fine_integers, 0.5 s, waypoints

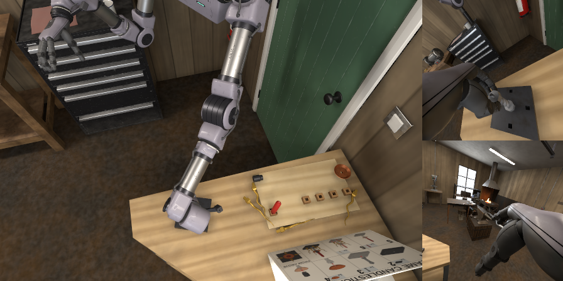R 504 -147 487, 22 52 -83, 88 25 40, 96, tips 15 -12 123, 26 105 124, 5 106 125, -16 106 122, -40 102 103. L 475 393 124, 0 0 -100, 35 94 0, 22, tips 15 -28 124, 22 -66 125, 5 -65 125, -12 -43 56, -28 -40 51. Base. Camera 633 677 1100, -35 -38 -85, -72 70 -1
50356,-14668,48745,-16300,-23985,-8816,9600,1502,-1206,12306,2592,10545,12443,500,10635,12532,-1610,10620,12173,-3972,10203,10318,47517,39322,12408,-5528,-30922,71,2231,1490,-2823,12412,2219,-6617,12498,500,-6493,12502,-1182,-4339,5566,-2771,-3997,5088,0,0,0

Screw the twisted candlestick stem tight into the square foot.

50325,-14702,48757,-16290,-23980,-8809,9600,1499,-1201,12307,2592,10539,12445,500,10631,12533,-1610,10615,12175,-3972,10200,10320,47579,39324,12541,-5096,-30947,38,2409,1461,-2649,12433,2216,-6689,12508,500,-6579,12502,-1163,-4344,5558,-2749,-4005,5081,-10,-12,-4
